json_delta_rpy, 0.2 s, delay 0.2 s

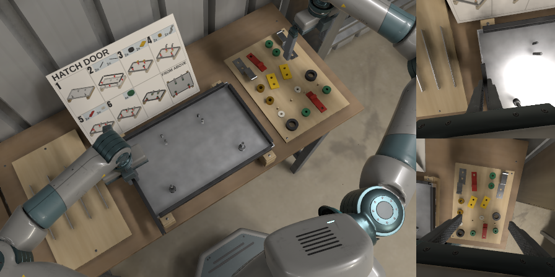R 574 -481 192, -1 0 -100, -1 -100 0, 128. L 520 187 75, -1 0 -100, 0 -100 0, 11. Base. Camera 138 155 1169, 31 -20 -93, -53 -85 0

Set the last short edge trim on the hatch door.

{"right": {"position": {"x": -0.4, "y": 0.0, "z": 0.2}}, "left": {"position": {"x": -0.9, "y": 0.0, "z": 0.4}, "rotation": {"roll": -0.1, "pitch": -0.3, "yaw": 0.1}, "grip": 0.20}}
